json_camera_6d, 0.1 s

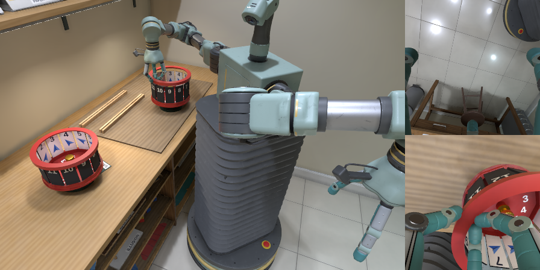R -230 -276 1269, -3 79 61, 70 -42 58, 15, tips 0 -23 146, 8 7 142, -9 10 143. L 315 162 495, -3 79 61, -43 -56 71, 142, tips 0 82 147, 71 -41 147, -71 -41 147. Base. Camera 759, 3 -79 -61
{"right": {"position": [-0.230, -0.276, 1.269], "rotation": [-0.712, -0.443, 0.544, 0.701, -0.415, 0.579], "gripper": 0.015, "thumb": [0.000, -0.023, 0.146], "index": [0.008, 0.007, 0.142], "middle": [-0.009, 0.010, 0.143]}, "left": {"position": [0.315, 0.162, 0.495], "rotation": [-0.904, 0.239, -0.354, -0.426, -0.560, 0.711], "gripper": 0.142, "thumb": [0.000, 0.082, 0.147], "index": [0.071, -0.041, 0.147], "middle": [-0.071, -0.041, 0.147]}, "base": [0.000, 0.000, 0.000]}

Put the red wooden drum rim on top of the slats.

{"right": {"position": [-0.231, -0.275, 1.269], "rotation": [-0.712, -0.442, 0.545, 0.701, -0.416, 0.579], "gripper": 0.001, "thumb": [0.000, -0.012, 0.142], "index": [0.007, 0.001, 0.139], "middle": [-0.008, 0.002, 0.140]}, "left": {"position": [0.315, 0.162, 0.495], "rotation": [-0.904, 0.238, -0.355, -0.426, -0.560, 0.710], "gripper": 0.142, "thumb": [0.000, 0.082, 0.147], "index": [0.071, -0.041, 0.147], "middle": [-0.071, -0.041, 0.147]}, "base": [0.000, 0.000, 0.000]}
